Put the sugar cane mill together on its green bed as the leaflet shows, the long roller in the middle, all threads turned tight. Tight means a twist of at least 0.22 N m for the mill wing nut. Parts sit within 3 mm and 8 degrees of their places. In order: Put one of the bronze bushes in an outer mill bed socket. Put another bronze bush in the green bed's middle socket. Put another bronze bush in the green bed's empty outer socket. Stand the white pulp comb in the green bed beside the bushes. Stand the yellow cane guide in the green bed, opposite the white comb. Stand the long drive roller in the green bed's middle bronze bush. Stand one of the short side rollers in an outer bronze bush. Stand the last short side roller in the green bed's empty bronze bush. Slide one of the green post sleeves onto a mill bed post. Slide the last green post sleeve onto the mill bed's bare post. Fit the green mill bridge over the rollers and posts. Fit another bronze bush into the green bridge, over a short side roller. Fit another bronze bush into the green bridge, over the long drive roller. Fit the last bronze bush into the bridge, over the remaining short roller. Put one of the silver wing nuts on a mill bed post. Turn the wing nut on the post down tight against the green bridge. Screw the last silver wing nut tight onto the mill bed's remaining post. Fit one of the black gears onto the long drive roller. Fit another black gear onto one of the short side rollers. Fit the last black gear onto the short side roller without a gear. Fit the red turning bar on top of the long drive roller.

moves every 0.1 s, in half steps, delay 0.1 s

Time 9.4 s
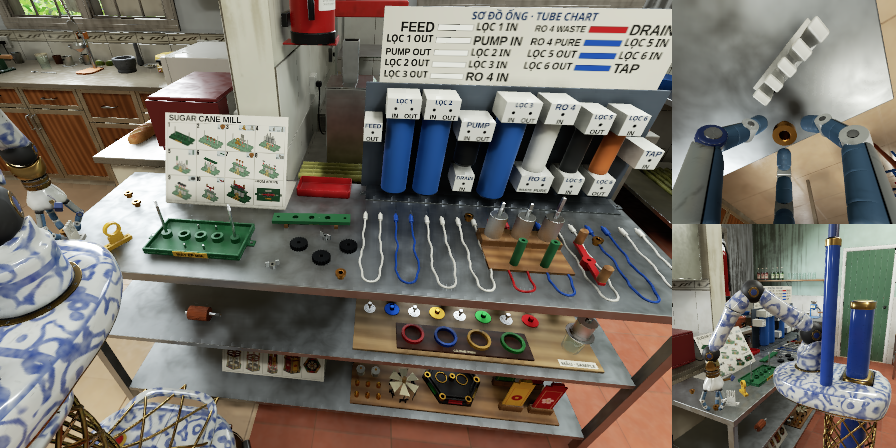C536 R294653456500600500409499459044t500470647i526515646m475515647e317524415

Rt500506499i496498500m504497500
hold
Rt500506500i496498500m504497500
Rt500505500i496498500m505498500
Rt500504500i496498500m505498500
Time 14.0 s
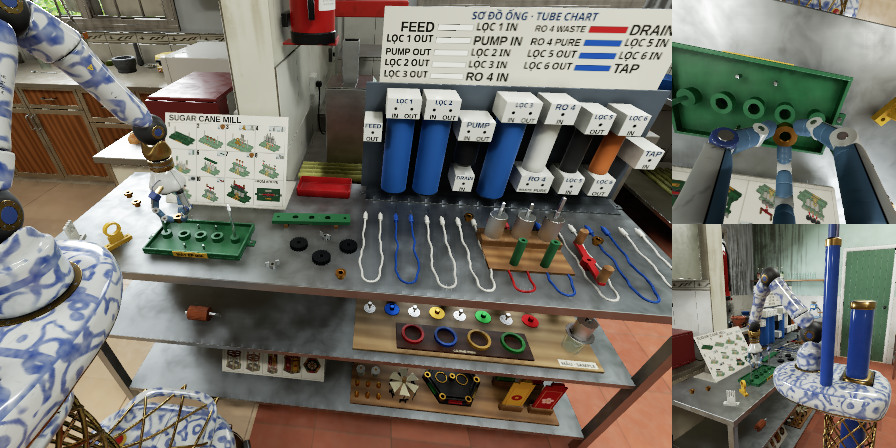C536 R386639452501600497410502543022t500482646i518510646m484509646e361507414

R497530500
R499514499
hold
hold
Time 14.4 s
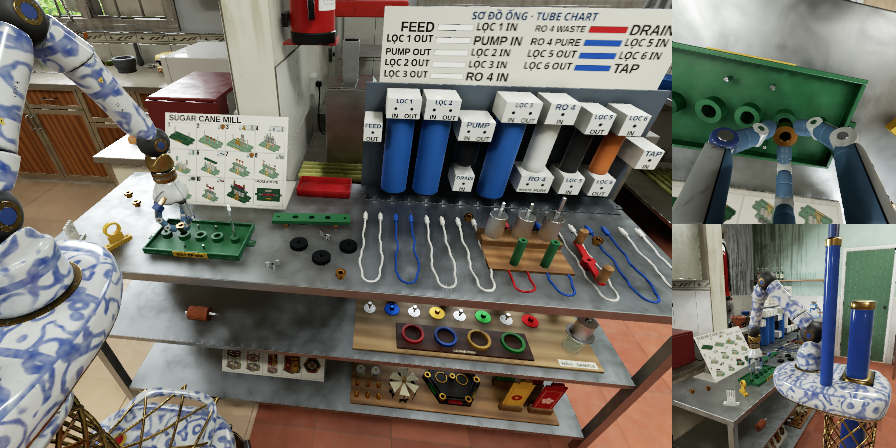C536 R386645452501600498410502543022t500482646i518510646m484509646e363512419

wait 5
R501502501
R501506501i487493494m512493495
R501510501501500501500
R501512499
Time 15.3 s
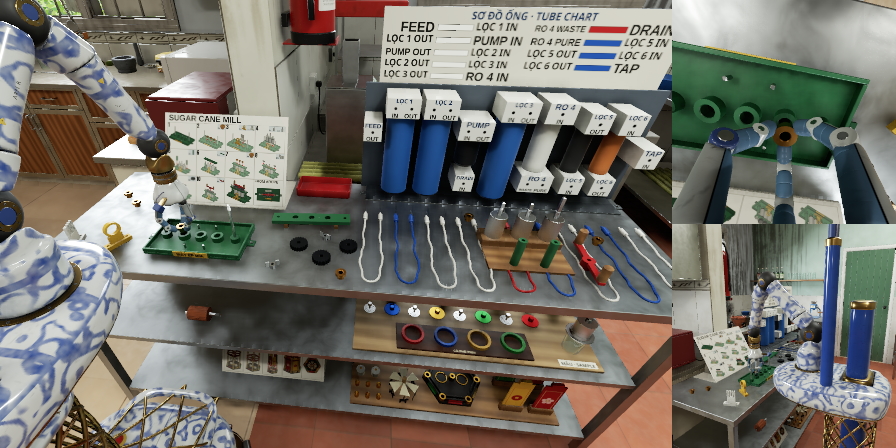C536 R386646452501600498410502543022t500482646i518510646m484509646e363512420

R503512497
R500508500
R499506501
R500506500m513492493
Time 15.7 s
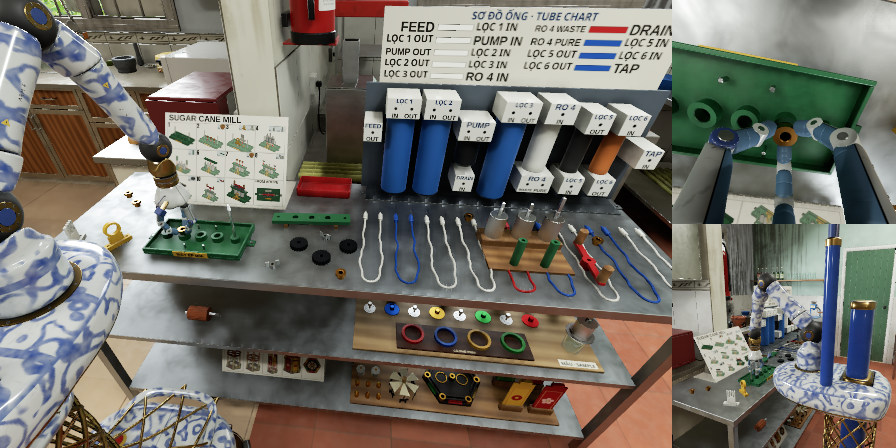C536 R386648452500600499410501543022t500482646i517511646m484509647e365514421

R500506500
R500506500
hold
hold
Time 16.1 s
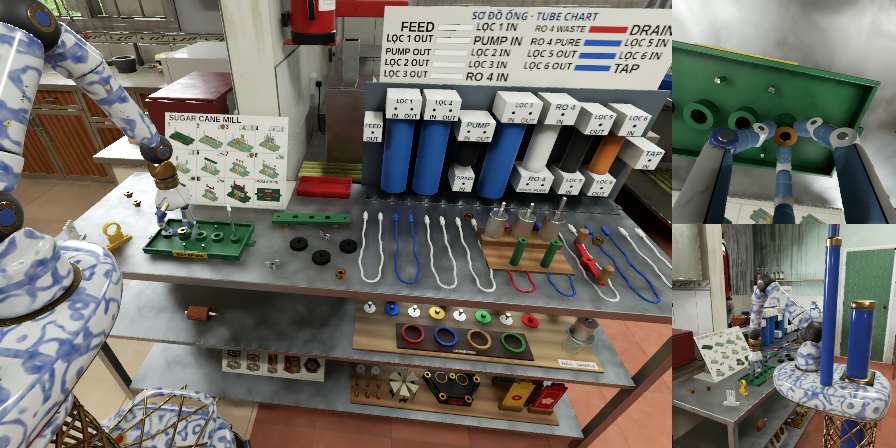C536 R386649452500600499410501543022t500482646i517511646m484509647e365514422

Rt500505498i494496497m506497497
Rt500501500i499500500m501500500
Rt500499500i501500500m499500500
Rt500499500i501501500m499501500
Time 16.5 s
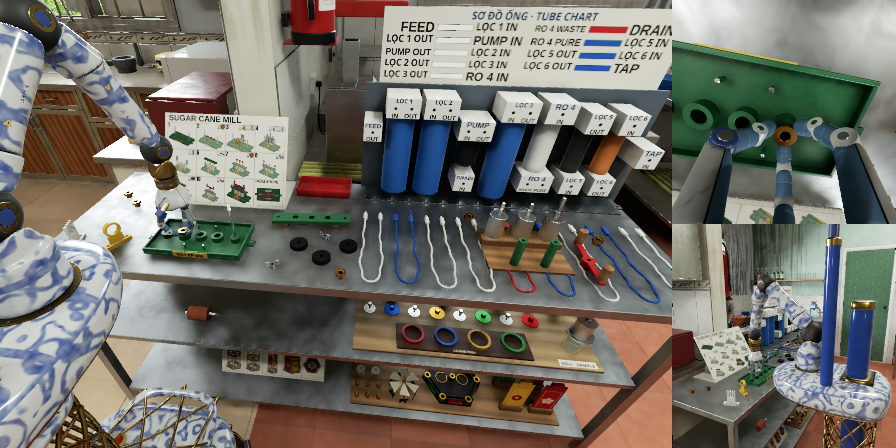C536 R386649452500600499410501543024t500481647i518511646m483510647e365515422

Rt500498500i502501500m498501500
Rt500497500i502502500m498501500
Rt500493499i505503500m494503499
hold
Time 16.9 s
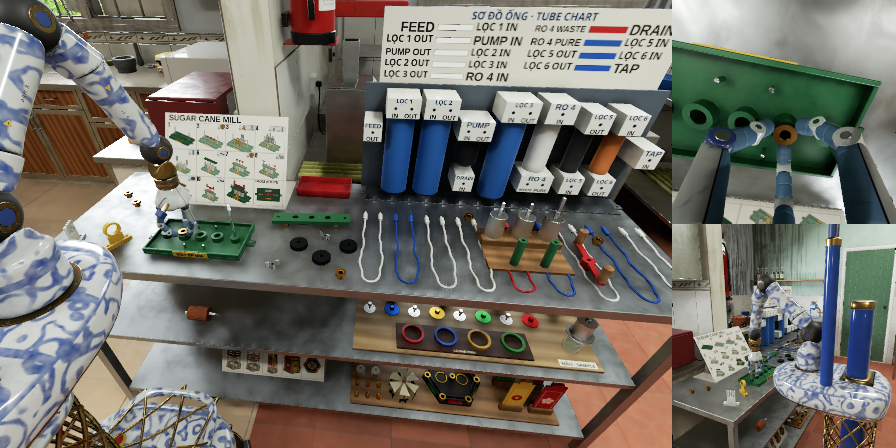C536 R386650452500600499410501543029t500478647i520512646m481511647e365515422

Rt500497500i502501500m497502500
Ri500499500
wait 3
R500496500
R500490500
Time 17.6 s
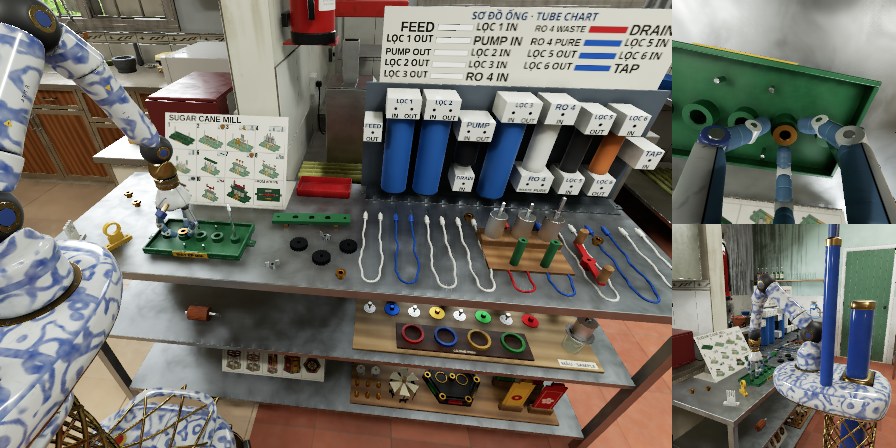C536 R386650452500600499410501543037t500474647i523513646m477513647e365515422

R500474500e486484486
R500456500t500497500i502502500m497502500e480474475
R500432500t500496500i503502500e476460459
R500412500t500497500
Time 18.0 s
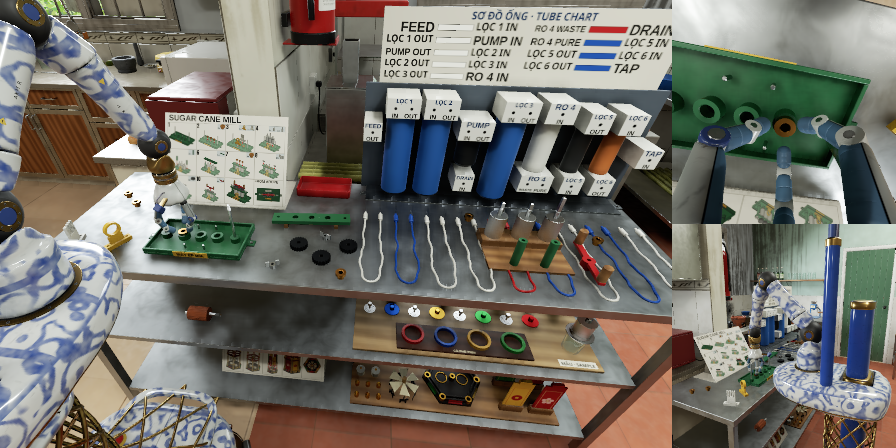C536 R386644452500600499410501543038t500473647i523513646m477513647e363511419

R500404500500500500500
R497404503
R480420517499498499500
R459440536499494499500
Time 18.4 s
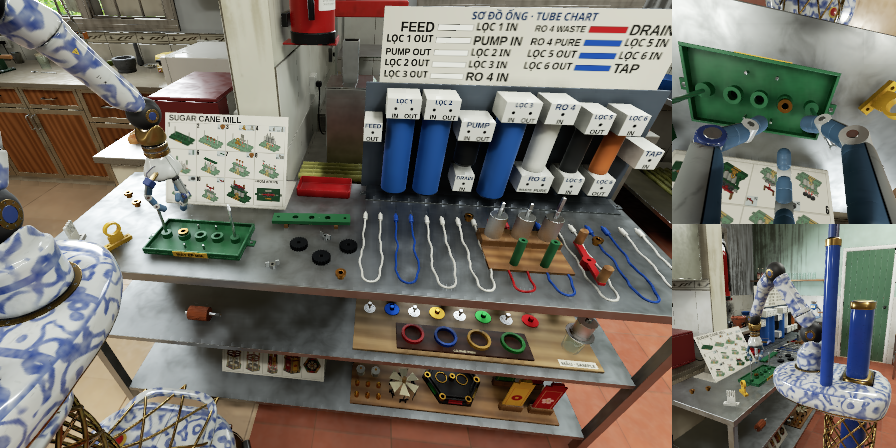C536 R386624452500600500410500543044t500470647i526515646m474515647e359501405

R435464557499488501500
R415484574499482501500
R404496582500478500500
R400500584500476500500e456532541
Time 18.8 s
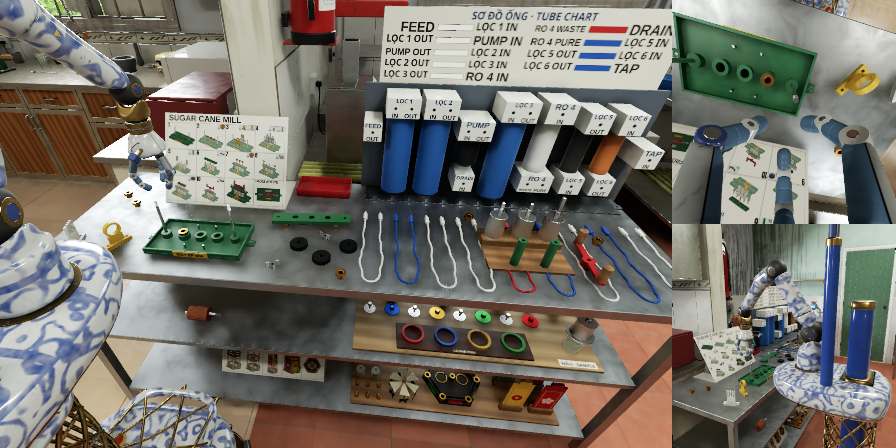C536 R373615463501600499406501535044t500470647i526515646m474515647e353501405

R400500584501474501500e456538544
R399502585501472501500
R401506585501470501500
R401512585503470503500
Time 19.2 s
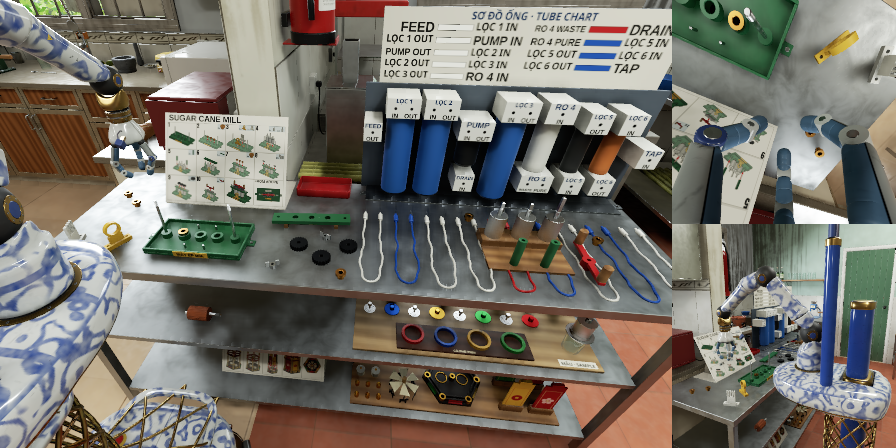C536 R351615482501600499401501517044t500470647i526515646m474515647e344509414

R401522585503470503500
R404534582503472500500
R411556575503474500500
R421576565503474503500
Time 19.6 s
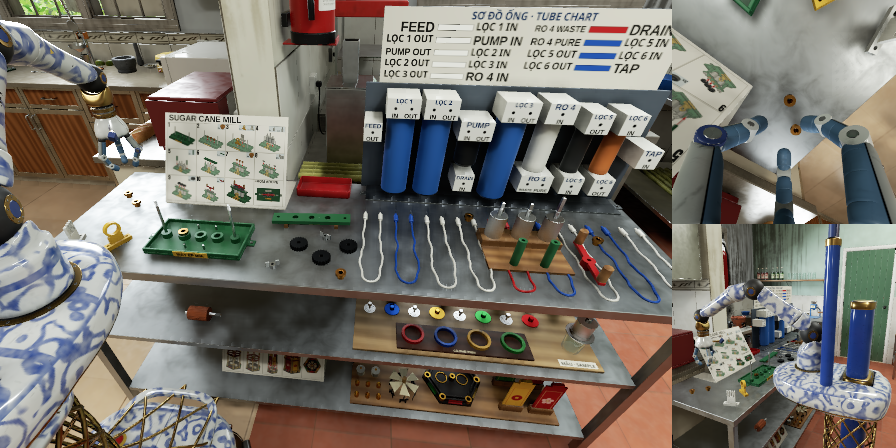C536 R329619500501600499400501495044t500470647i526515646m474515647e336525426

R445590550503478503500
R465592533503484503500
R480578517503490503500
R494558509503494500500
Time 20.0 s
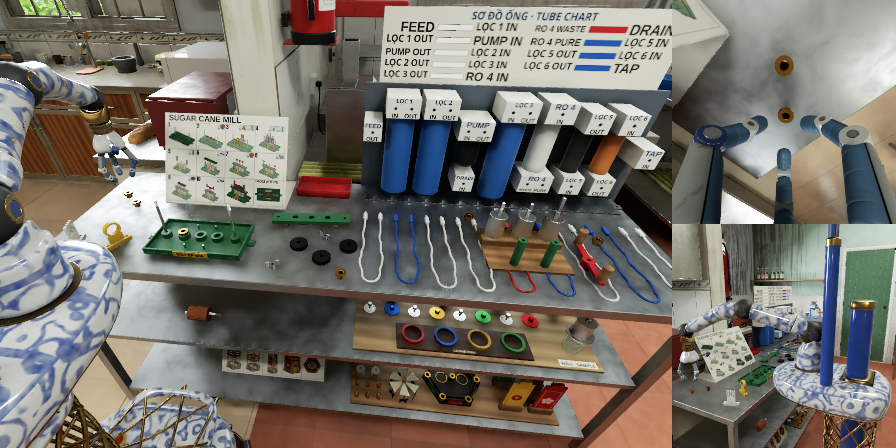C536 R316637510501600499402500479044t500470647i526515646m474515647e332547437

R500536503
R501518501501498501500
hold
hold
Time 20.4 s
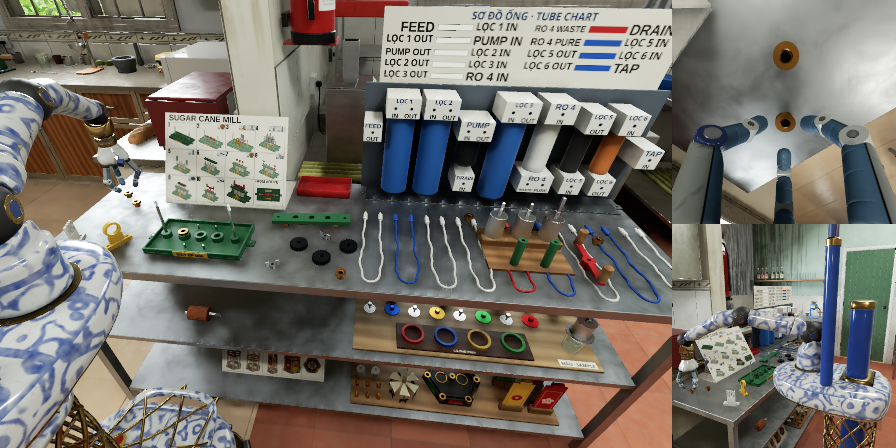C536 R315646512501600499403500475044t500470647i526515646m474515647e332553438

R501500499
hold
hold
hold
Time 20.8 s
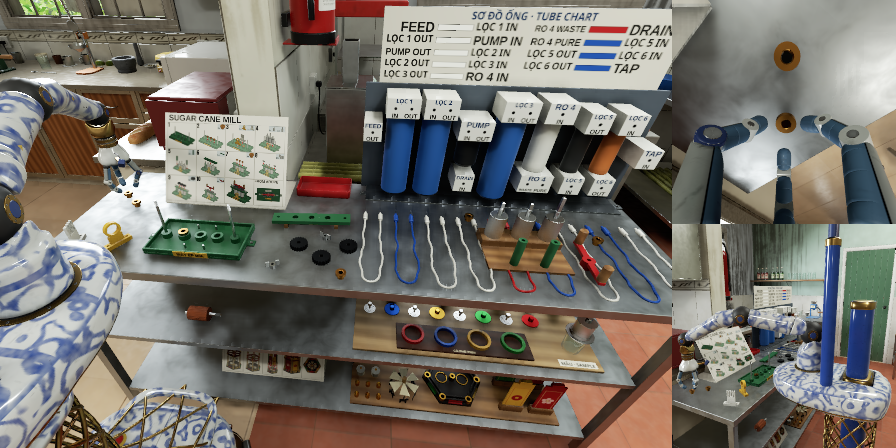C536 R315646511500600500403500475044t500470647i526515646m474515647e332553438

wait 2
R499504499
R499510499
R499522499e493512499
R500530497501502501500e493514501
R500524497
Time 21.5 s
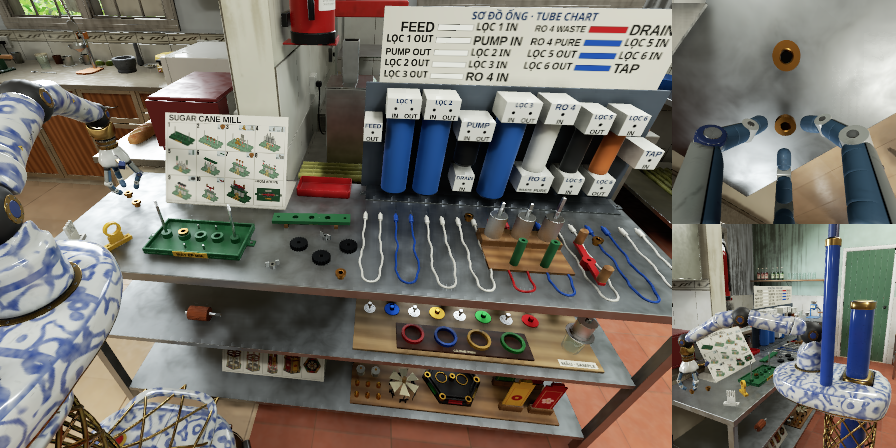C536 R315649511500600500403500475044t500470647i526515646m474515647e331554438

R500512500
R500504500
hold
hold
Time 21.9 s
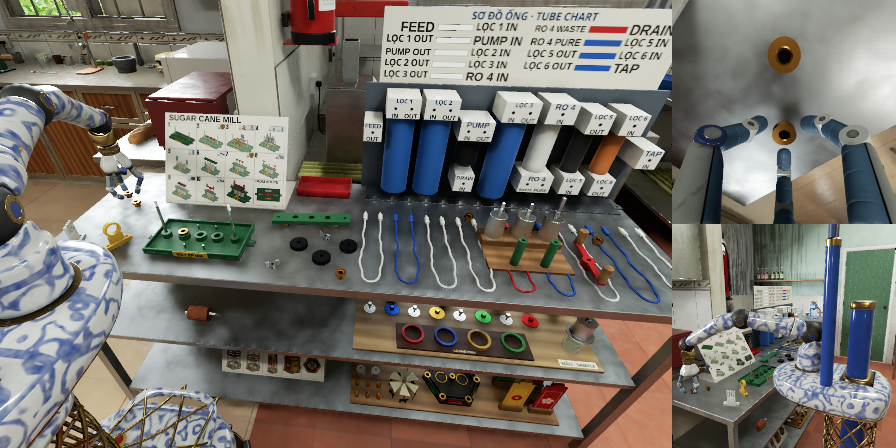C536 R315653511500600500403500476044t500470647i526515646m474515647e331556439

Rt500503500i498499500m503498500
R500500500t500505500i496498500m505497500
Rt500505500
Rt500505500i496498500m505497500
Rt500505500i497498500m505497500
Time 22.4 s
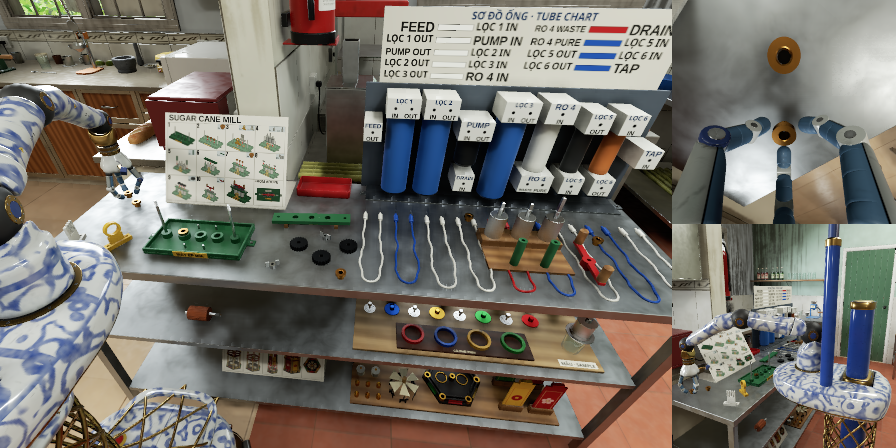C536 R315653511500600500403500476036t500474647i523514646m478513647e331556439

Rt500505500i497498500m505497500
Rt500505500i497498500m505497500
Rt500505500i496498501m505497500
Rt500501499i500499500m502499499
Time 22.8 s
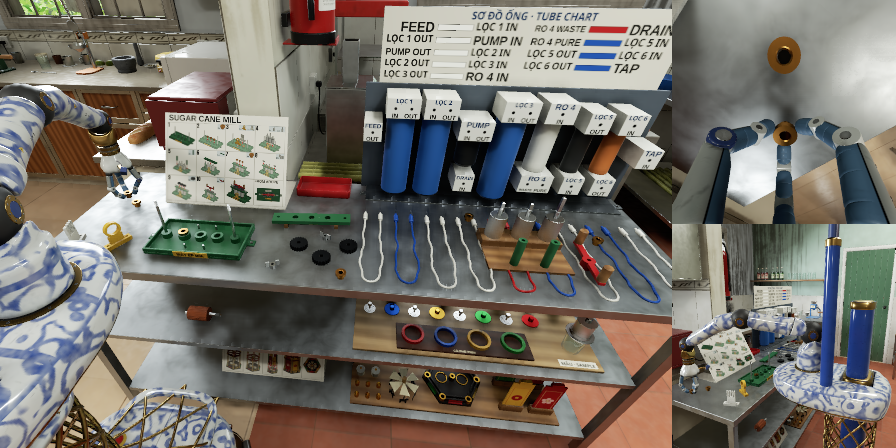C536 R315653511500600500403500476026t500480647i520512647m483510647e331556439

Rt500505497i495497497m506496496
Rt500509495i490494494m511493493
Rt500512495i486492493m514492492
R500498500m513492493
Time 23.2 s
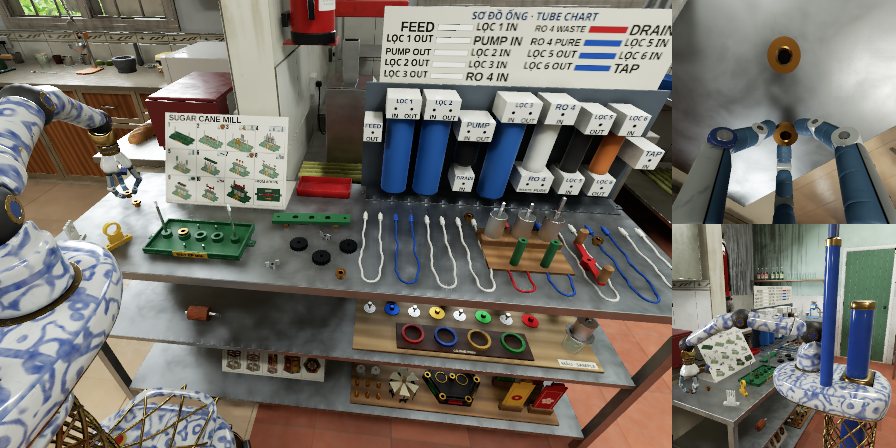C536 R315653511500600500403500476023t500481646i519511646m485509646e331556439

R500490500t500510496
R500480500
R500476500
R500478500
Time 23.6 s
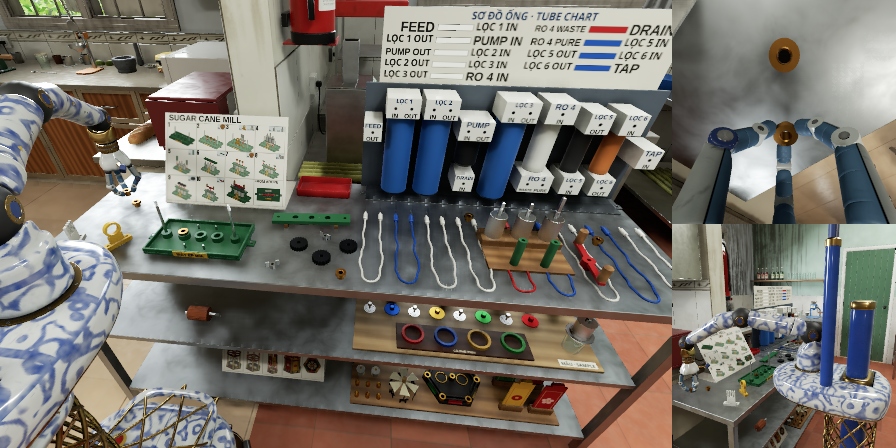C536 R315650511500600501403500476022t500482646i519511646m485508646e331555438

R501486499
hold
hold
hold
R500496500
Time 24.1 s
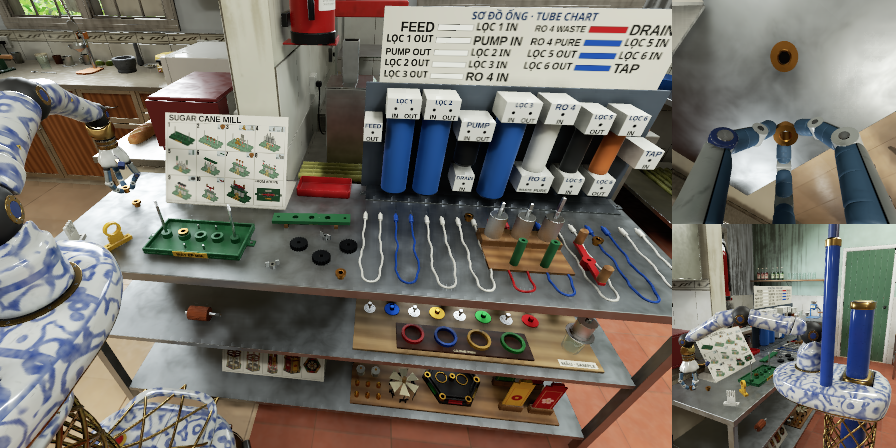C536 R315648511500600500403500476022t500482646i519511646m485508646e331553438

R500488500m512494494
R501472499500502500500
R506454494499506501500
R518430487499510501500
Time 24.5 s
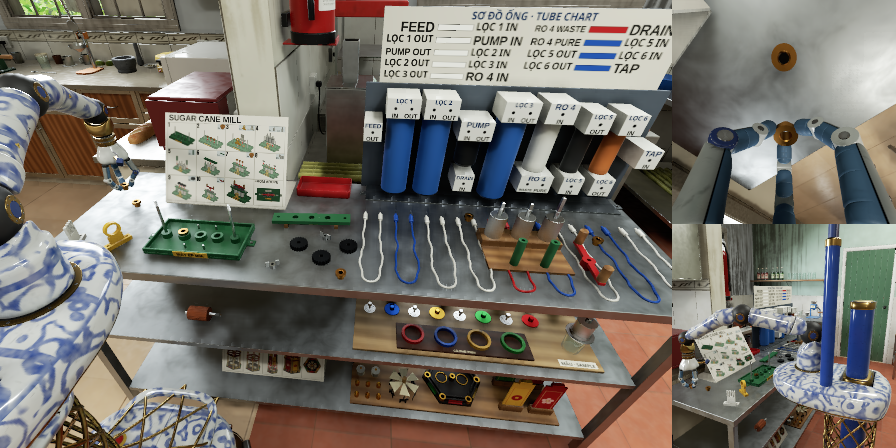C536 R315644511499600500403500477022t500482646i519511646m485509646e331551437

R532412476499514499500
R555410459499518499500t500509496i488492494m510494495
R575420444499522499500t500510495i487492493m512493494
R592438436497524500500e528408449
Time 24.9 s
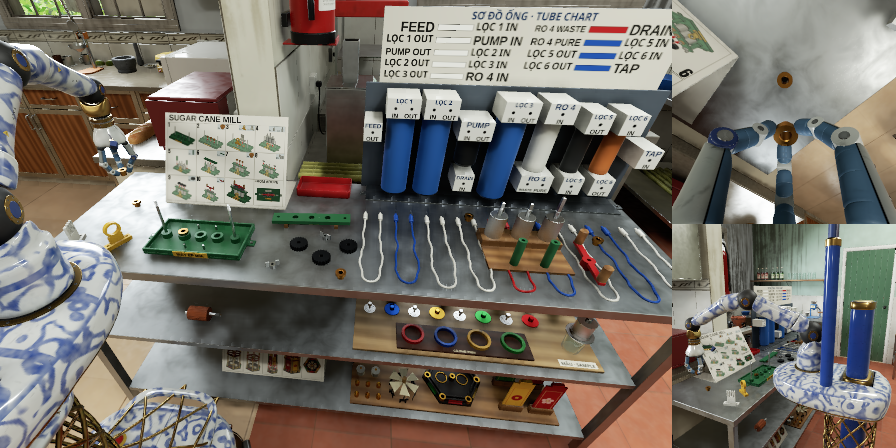C536 R324626504499600500401499489023t500482646i519511646m485509646e335534431

R599454429497526500500
R601470426496528499500t500510496
R606480425496530499500
R604490426497530497500
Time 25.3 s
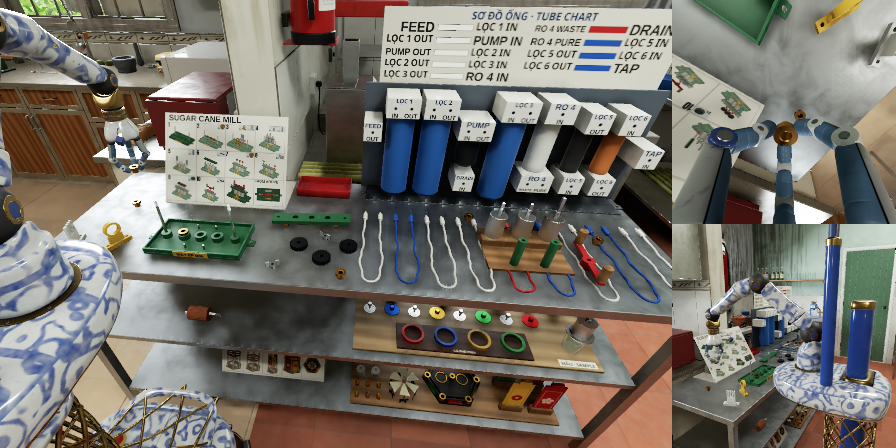C536 R345617489499600500400499509022t500482646i519510646m485509646e342515420

R606496425497530497500
R606502425497530500500
R606510425497528500500e532476473
R603518425497528497500
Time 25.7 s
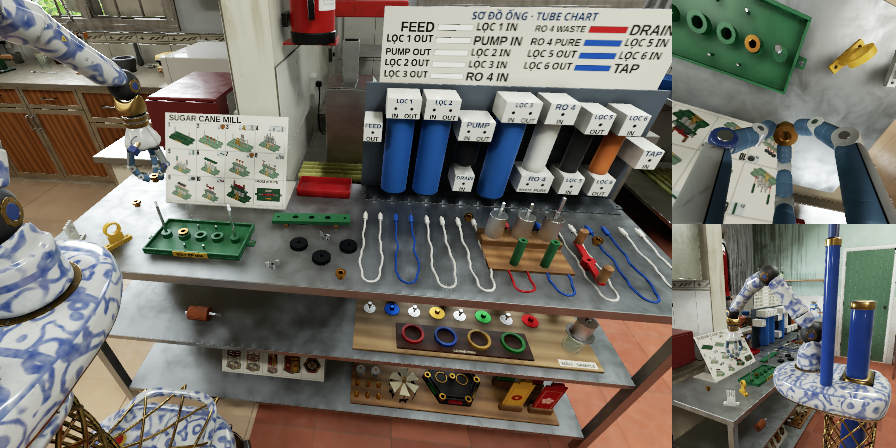C536 R368617473499600499405499531022t500481646i519510646m485509646e351506412

R601528426497528497500
R599544429499526499500
R590562435499522499500
R569576450499518499500
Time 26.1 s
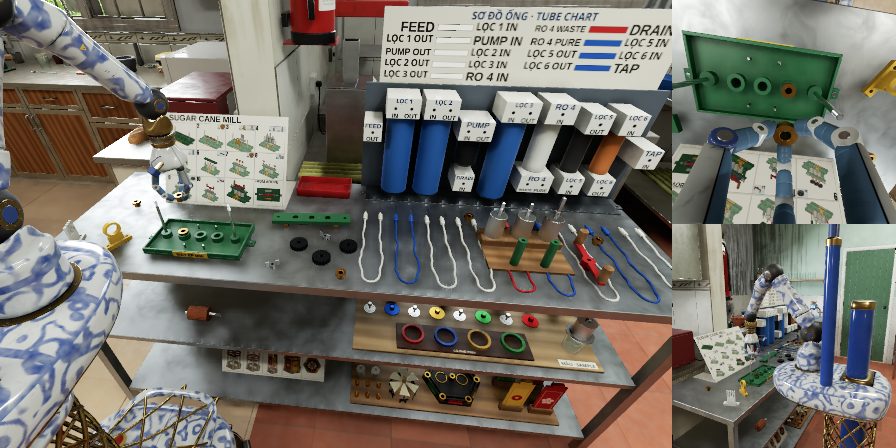C536 R390625457500600499413500550022t500481646i519510646m485509646e359504409

R545584466499516499500
R525574480499512499500
R511554491m511493494e514532534
R503532497
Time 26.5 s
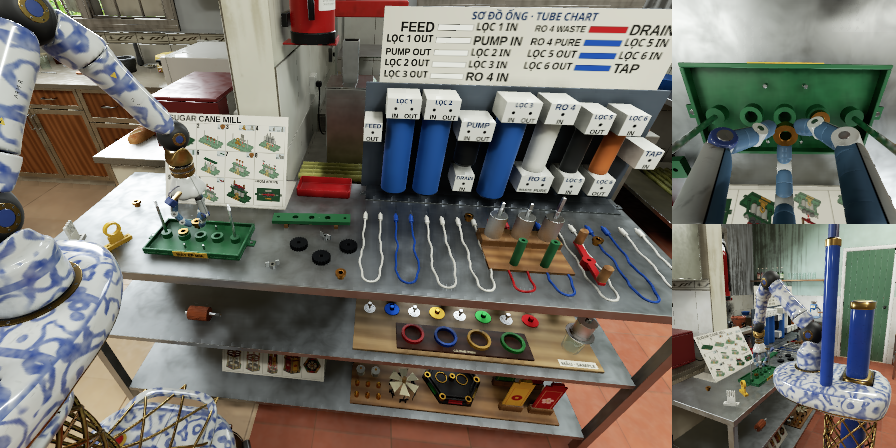C536 R399642451500600497419501558022t500481646i519510646m485509646e368511418

R499514501
Rt501509496i489494495m509494496
R500500500t501508497i491495496m507495497
R500500500500502500500
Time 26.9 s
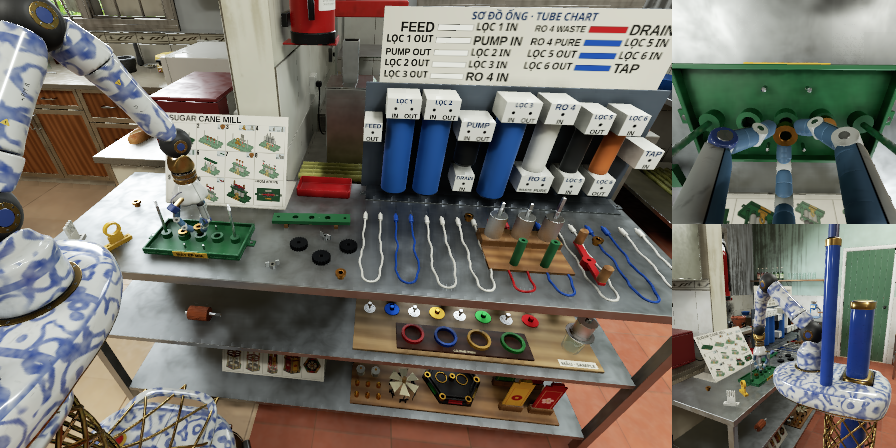C536 R399645451500600498419501558023t500481646i518511646m485509646e369514421

hold
hold
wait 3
R499502499501500499500
R499506499506500497500
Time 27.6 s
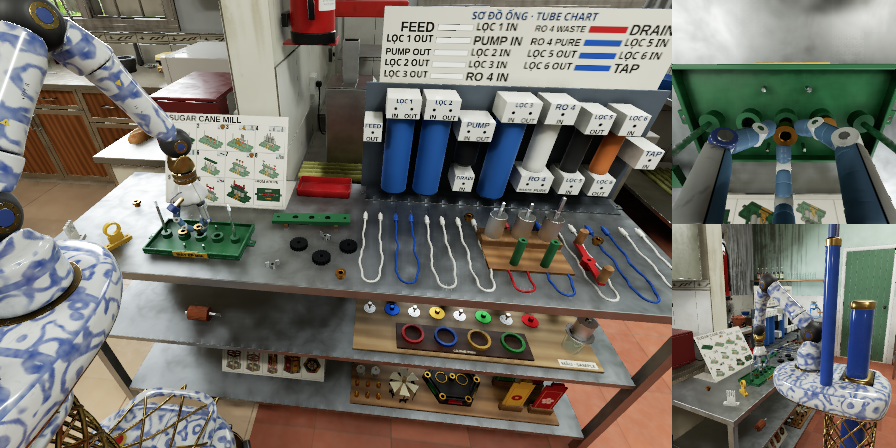C536 R399645451500600498419501559023t500481646i518511646m484509647e369514421

R499508499506500497500
R499510499504500496500
R499510499
R500510500
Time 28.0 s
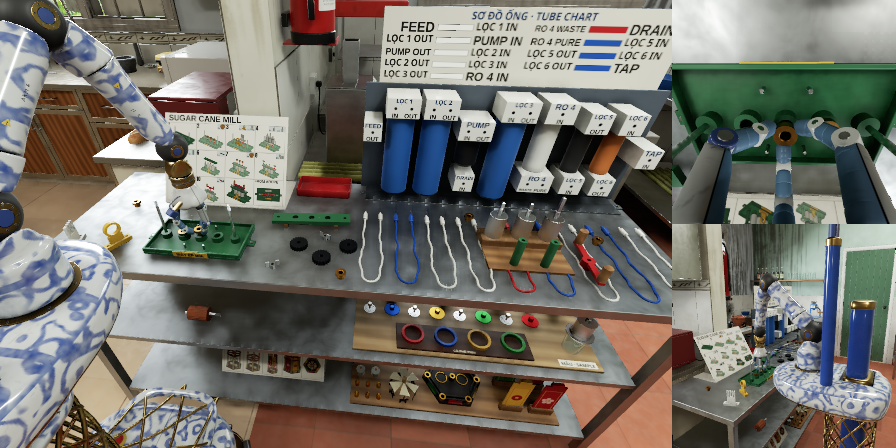C536 R399647451503600501419501559023t500481646i518511646m484509647e369514421

R500510500
R500508500
R500504500
hold
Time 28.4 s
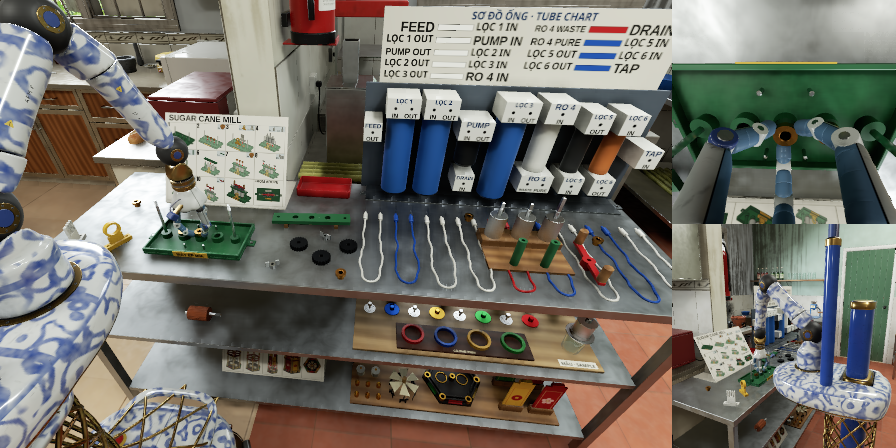C536 R399649451503600501419502559023t500481646i518511646m484509647e370515422

Ri492493496m509496496
hold
Rt500506497i494495497m506497497
Rt500502499i497499499m502498499
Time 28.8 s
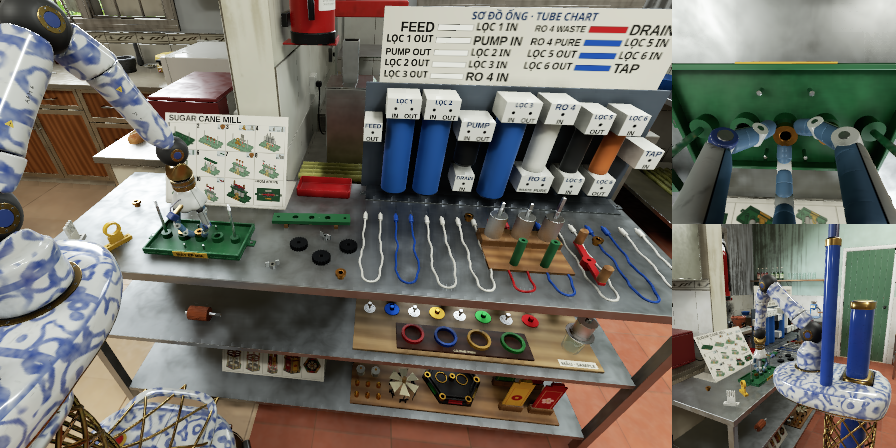C536 R399649451503600501419502559023t500481646i519510646m485509647e370515422

Rt500499500i500501500m499499500
Rt500499500i500501500m498500500
Rt500498500i501501500m498501500
Rt500498500i502501500m498501500
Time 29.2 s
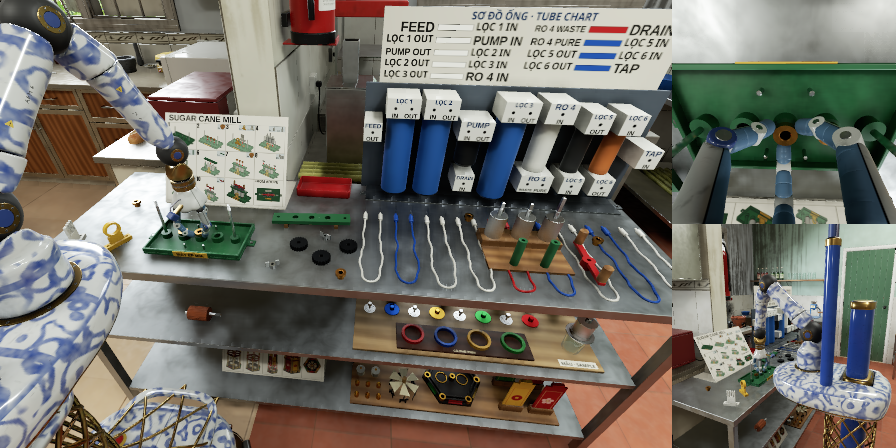C536 R399649451503600501419502559027t500479647i520512646m483510647e370515422

Rt500495500i504503500m495503500
Rt500495500i504502500m495503500
Ri502501500
hold
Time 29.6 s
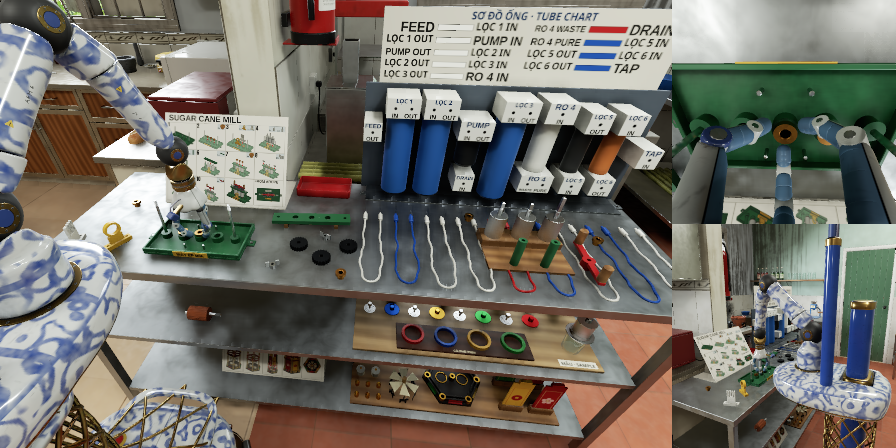C536 R399649451503600501419502559036t500474647i523514646m478512647e370515422

Ri499499501
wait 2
R500496500
R500490500
R500474500
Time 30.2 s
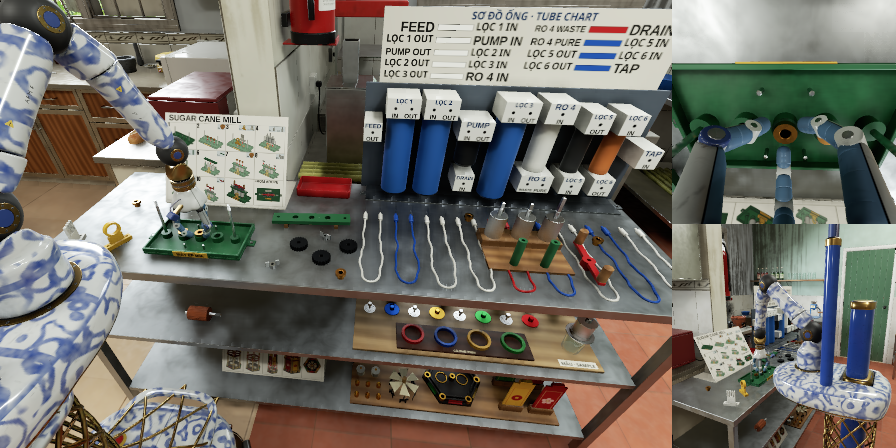C536 R399649451503600501419501559037t500474647i523513647m477513647e370515422

R500456500t500498500i502501500m498501500
R500432500t500496500i503502500m497502500
R503414497500500500500t500497500
R520404491500502500500
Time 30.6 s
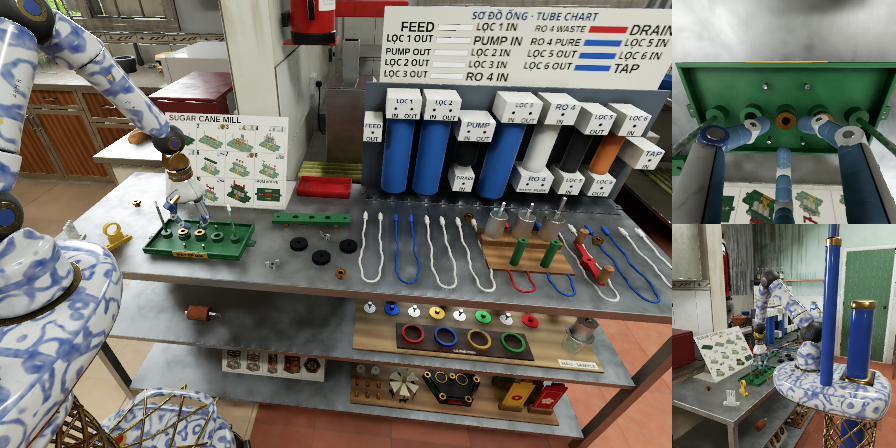C536 R399639451503600502419501559040t500472647i524514647m476514647e367509416

R542404483500504500500
R575420473499508501500e513474456
R602444463499512501500e528490477
R620466456499514501500
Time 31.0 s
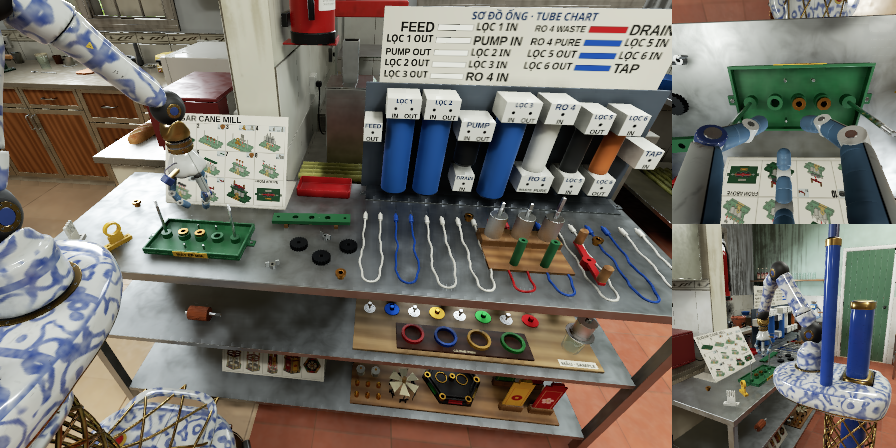C536 R408620447503600502421501562044t500470647i526515647m474515647e366500404

R627480451499516501500
R627492451497518500500
R627498451499518499500
R627500451500518500500
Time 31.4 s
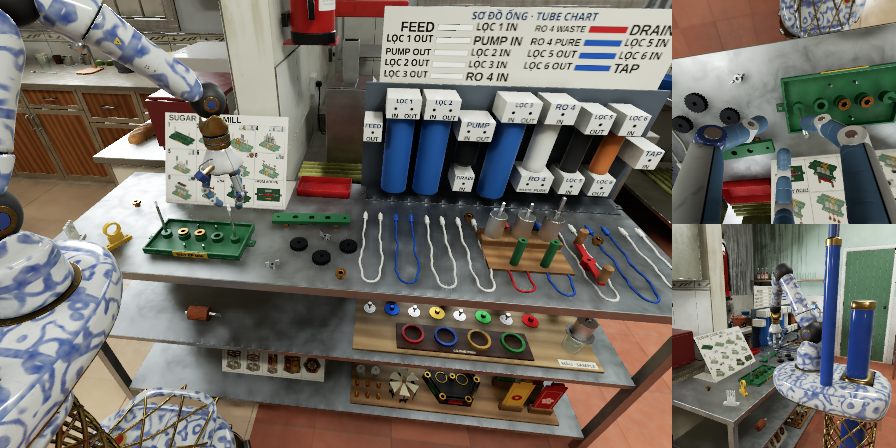C536 R435615438501600501429500571044t500470647i526515647m474515647e378503404

R628502450500520500500e572542515
R627508451499520499500
R624514454499518499500
R624522454501518499500
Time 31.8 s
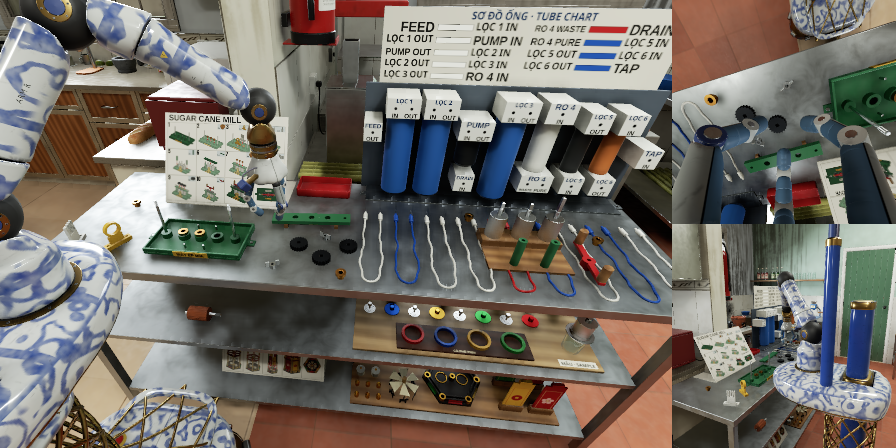C536 R463615427500600500440500580044t500470647i526515647m474515647e395512407

R623536453501518499500
R613554457501518499500
R600570464500516497500
R576586474500512497500e566594493
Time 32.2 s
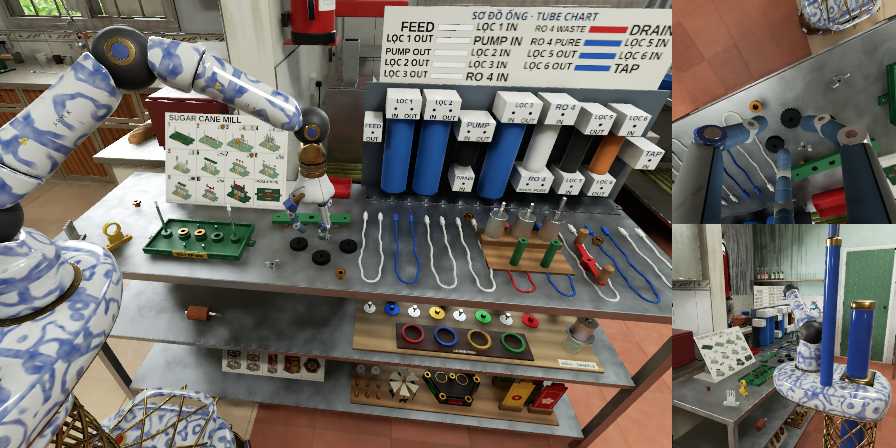C536 R489623418499600500451500587044t500470647i526515647m474515647e416528405

R551592483501510499500
R527578493
R510558499500504497500
R500536503
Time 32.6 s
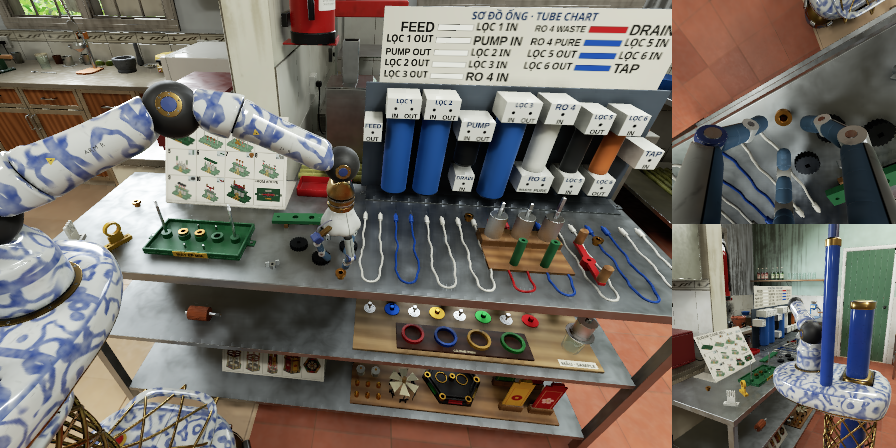C536 R502641413499600500458500591044t500470647i526515647m474515647e428547403

R500518503
R500504500501500499500
R500500500
hold
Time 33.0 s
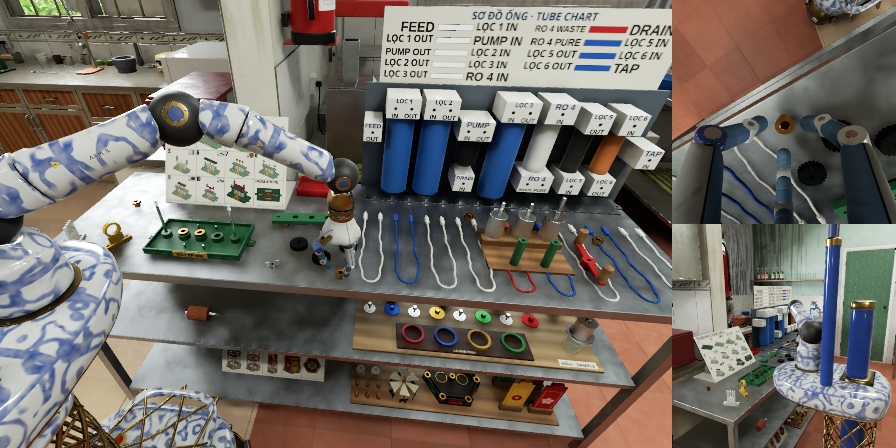C536 R502646413500600500459500591044t500470647i526515647m474515647e429549403

hold
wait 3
R499504501
R500510503
R500524503
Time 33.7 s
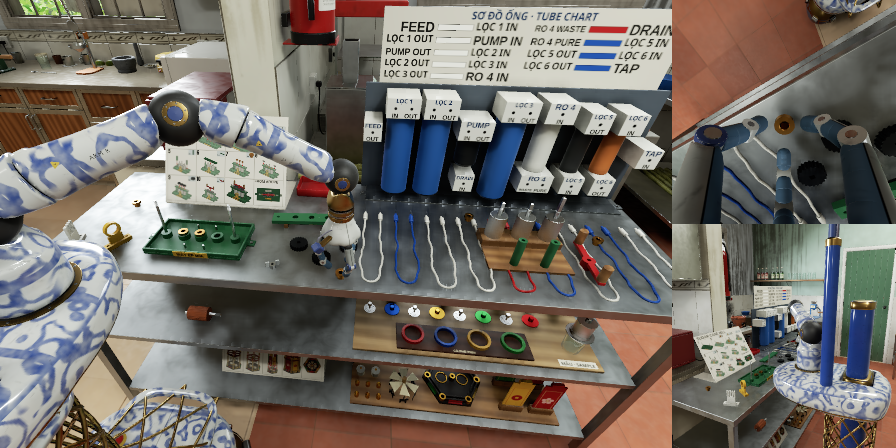C536 R502647413500600500459500591044t500470647i526515647m474515647e429549403

R501532501
R501526501
R501514501
hold
